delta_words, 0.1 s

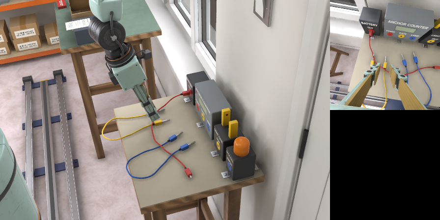R -110 887 1051, 28 96 8, 29 0 -96, 36. Camera 1758, -5 65 76, 100 7 0

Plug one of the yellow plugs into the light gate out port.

R right 19 down 15 away 5 tipaway 0 close 14
